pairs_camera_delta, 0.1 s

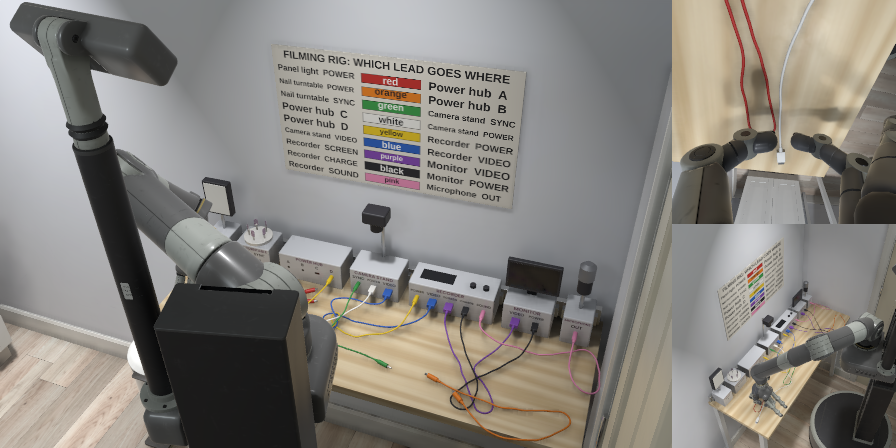R -364 197 1915, -4 82 58, -25 55 -79, 15, tips 0 -20 158, 30 125 157, 0 18 160, -30 123 158. Base. Camera 1312, -6 -81 -59

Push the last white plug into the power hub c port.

position x=-22 y=+8 z=+13 rotation rx=-0.1 ry=-1.6 rz=-1.2 thumb thumb_x=+0 thumb_y=+0 thumb_z=+0 index index_x=+0 index_y=+0 index_z=+0 middle middle_x=+0 middle_y=+1 middle_z=+0 ring ring_x=+0 ring_y=+2 ring_z=-2
